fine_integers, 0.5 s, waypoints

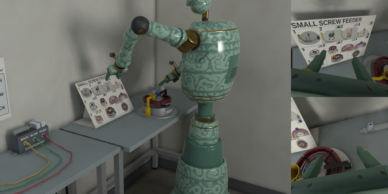R 363 -100 186, 76 0 -65, 0 -100 0, 90. L 477 341 299, 65 -33 -68, -45 -89 -1, 70. Base. Camera -764 1918 784, 51 -81 -29, -84 -54 0
36288,-10001,18581,28492,50,13159,8989,47732,34077,29946,26509,-6391,11541,7020,0,0,0

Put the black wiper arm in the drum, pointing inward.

39984,-18795,19930,28547,157,13256,5989,47765,34061,29928,26511,-6396,11532,7020,1,-2,-5
